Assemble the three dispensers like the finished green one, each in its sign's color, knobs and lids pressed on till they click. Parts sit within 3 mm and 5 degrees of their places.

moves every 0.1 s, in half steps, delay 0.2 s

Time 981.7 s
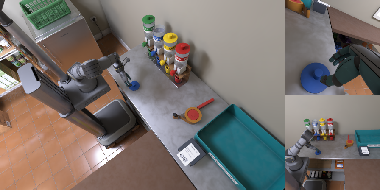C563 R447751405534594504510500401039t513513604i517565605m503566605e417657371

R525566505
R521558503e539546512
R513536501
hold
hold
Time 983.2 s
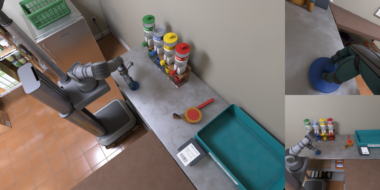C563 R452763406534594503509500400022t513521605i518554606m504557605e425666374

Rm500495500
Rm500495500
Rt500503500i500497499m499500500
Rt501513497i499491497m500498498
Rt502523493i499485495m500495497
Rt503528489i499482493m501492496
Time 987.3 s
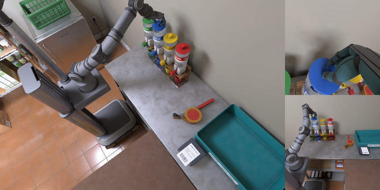C563 R506670460507595529599497487015t514523604i517549605m503551605e425659395

R500518500
R500516500
R500520500
R500524500
R501526498
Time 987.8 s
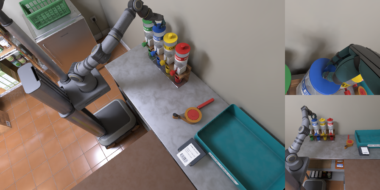C563 R506675460510597521599492487015t513523604i517549605m503552605e425658396

R503534499t499520493i500487495m501491496
R504538500t502523492i500485494m500492497
R504540500t502525491i500483493m500491497
hold
R506502501500500500500
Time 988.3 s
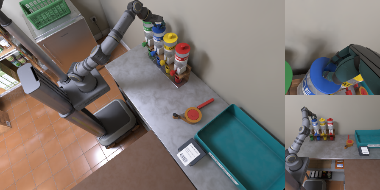C563 R505677460512597522599491487014t514524603i518550605m504553604e425659394

R507502504
hold
hold
R503506499
R503504499
R503502499
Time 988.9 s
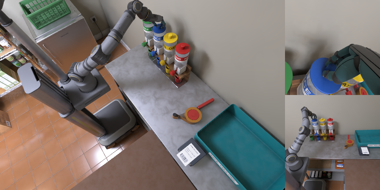C563 R506677460512597522599491487013t515525604i520547605m503553605e425658394

Rt501524490i497486493
hold
Rt501523492i496487494
Rt500511497i498494498m500495499
Rt500499500i500501500m500499500
Ri501501500m500501500
Rt500499500i500502500m500502500
Rt500499500i500502500m500503500
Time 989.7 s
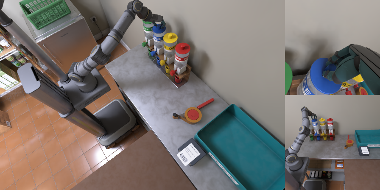C563 R506677460512597522599491487014t514524604i520548605m502553605e425658394

Rt500497500i501504500m500504500
Rt499491500i500513500m501509500
Rt498490500i499512500m501510499
Rt498490500i498509500m501506500
Rt498493500i497503500m501500500
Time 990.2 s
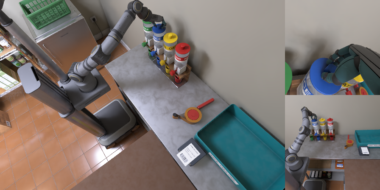C563 R506677460512597522599491487027t515519604i521557605m503560605e425658394

R497488494t498488500i498506500m500503500
R492470482499500497500t498482500i499511500m500510500
R476468461500504488500t499486500i500512500m500513500
R453486440497506476500t500497500m500509500
R435516428497508469500e427456389
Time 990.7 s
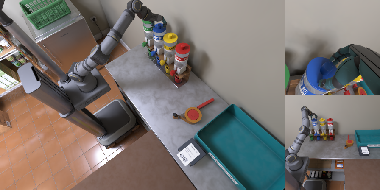C563 R505674458513597522599490487055t512502604i518569605m504570605e424658393

R430538425497508469500t501504500e419464394
R431554430496506475500e423478412
R438564434495504479500e430490425
R441572438498504483500e440500435
R444574440499504486500e448508442
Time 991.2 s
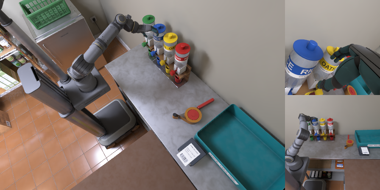C563 R491679442536591519593467482060t513503604i518575605m504576605e409649371

R456560455499502490500
R477534476
hold
hold
hold
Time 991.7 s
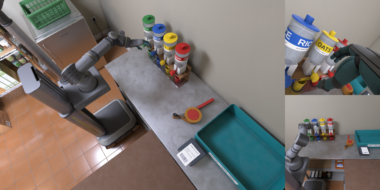C563 R482692431545588517589458481060t513503604i518575605m504576605e398650359

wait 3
R503500499
hold
hold
R502500501
hold
hold
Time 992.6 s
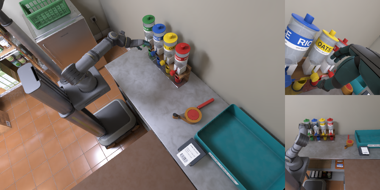C563 R482692431544588517589459481060t513503604i518575605m504576605e398650359

hold
hold
hold
hold
hold
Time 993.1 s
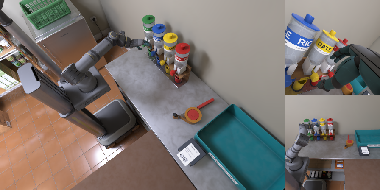C563 R482692431544588517589459481060t513503604i518575605m504576605e398650359

done
